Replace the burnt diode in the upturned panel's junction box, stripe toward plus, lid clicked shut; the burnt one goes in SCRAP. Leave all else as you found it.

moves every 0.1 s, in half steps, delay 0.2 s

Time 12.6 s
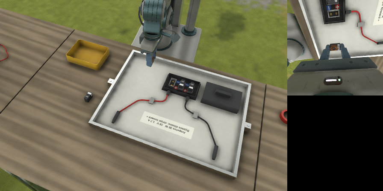C554 R506677422500600500462500408035e524589505

R392502547500502500500
R392504547
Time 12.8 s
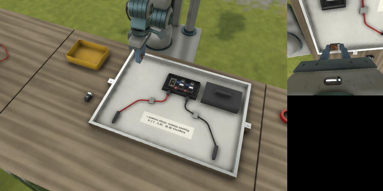C554 R492678429500600500461500408035e524589506

R392504549501502502500
R392504549
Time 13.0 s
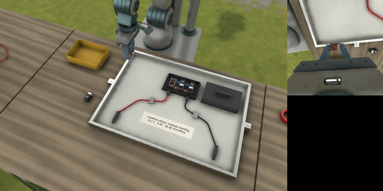C554 R484678432501600500461500408035e523589505

R392502547
R392506547500502500500
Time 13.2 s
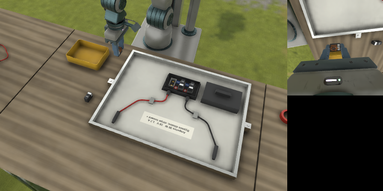C554 R473678438500600500460500408035e521589504

R398514546500504500500
R408522543
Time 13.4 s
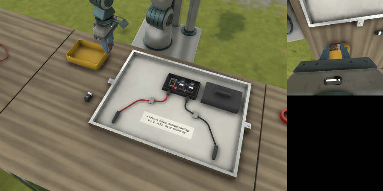C554 R461679442500600500460500408035e518590501

R431524531
R454520519
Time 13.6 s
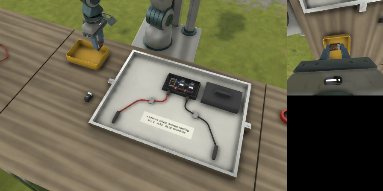C554 R451680447501600500458500409035e514590498

R480512508
hold
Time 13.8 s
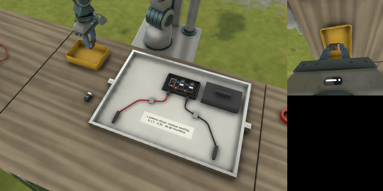C554 R444683450501600500458500409035e511591496

R500500500
hold
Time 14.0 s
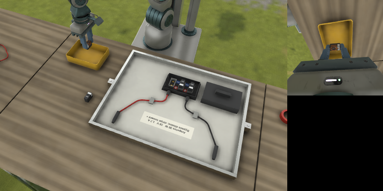C554 R443684451501600500458500409035e510591496

R500502500
R502512499
R501526497
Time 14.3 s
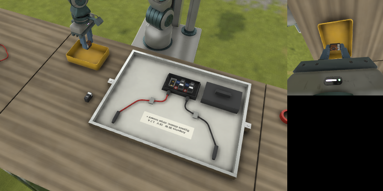C554 R442684451500600500458500409035e510591495

R499542498
R499550498
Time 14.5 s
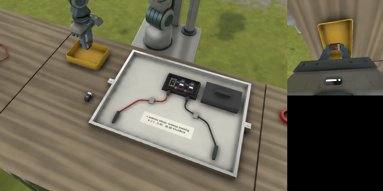C554 R443685451501600500458500409035e510591495

R499544498
R499532498
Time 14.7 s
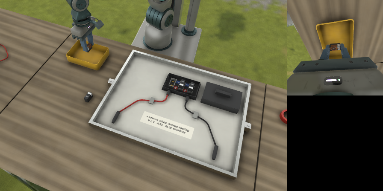C554 R443690450501600500458500409035e508592493

R500526500
R500520500
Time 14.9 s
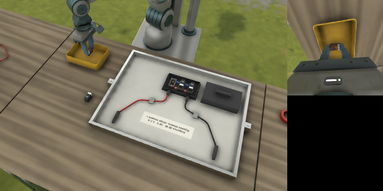C554 R442694450501600500458500409035e507592491

R500512500
hold
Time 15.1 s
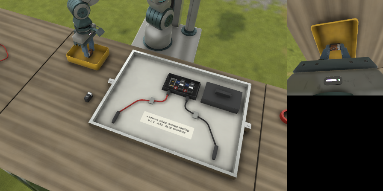C554 R442697450501600500458500409035e506593491

hold
R500502500500502500517
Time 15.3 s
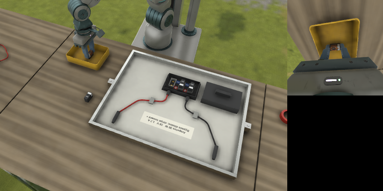C554 R442698450500600500458500409035e506593490

hold
hold
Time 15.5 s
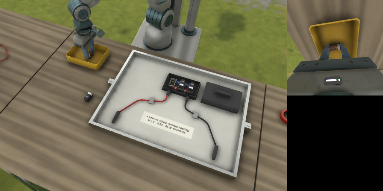C554 R442698450500600500458500409035e506593490

hold
R500490500
